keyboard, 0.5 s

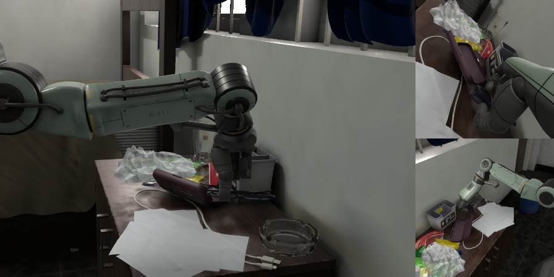R 51 343 902, 6 100 0, 11 -1 99, 20, tips 23 29 129, 23 82 131, 8 54 77, -13 51 69. Camera 394, 1 24 97, 100 -4 0

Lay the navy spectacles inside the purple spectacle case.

> a22 r32 s7 k1 e11 l2 x16 ring 0 1 -2
